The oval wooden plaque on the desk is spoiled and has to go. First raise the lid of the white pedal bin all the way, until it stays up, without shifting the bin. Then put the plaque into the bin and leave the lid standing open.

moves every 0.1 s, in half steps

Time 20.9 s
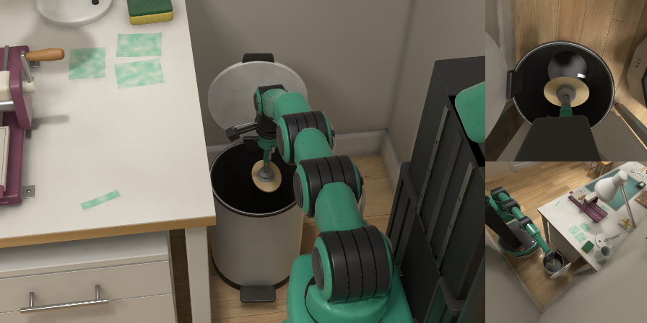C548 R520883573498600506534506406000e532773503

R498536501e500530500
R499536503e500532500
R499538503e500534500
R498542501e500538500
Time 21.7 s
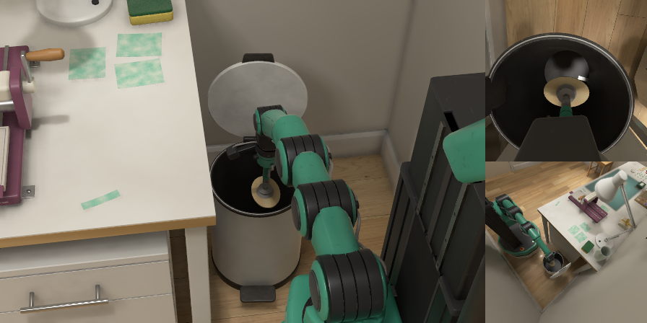C548 R520899573498600506534506406000e532788503

R499532503e500528500
R498536501e500532500
R498536501e500530500
R498536501e500532500
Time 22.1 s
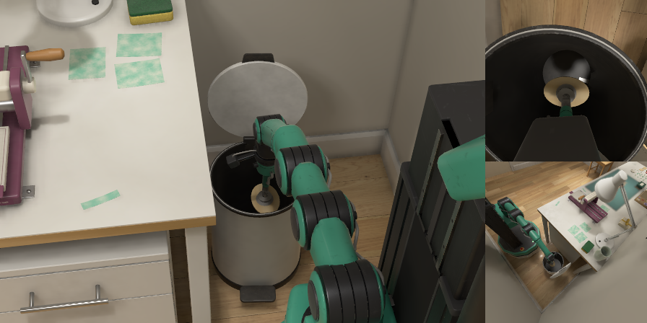C548 R520905573498600506534506406000e532796503

R499534503e500530500
R500540500e500536500
R500538500e500532500
R500538500e499532498
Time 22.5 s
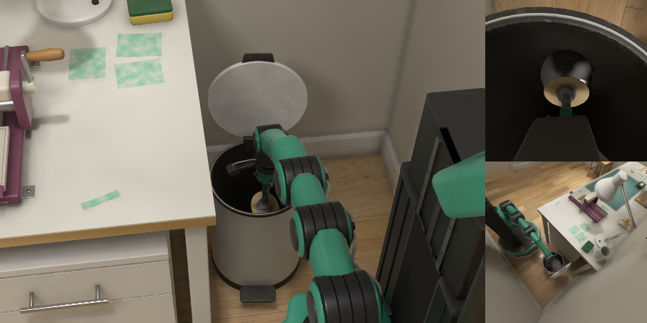C548 R520914573498600506534506406000e532804503

R499534503e499530498
R500534500e500530500
R500530500e500524500
R498528501e498522501
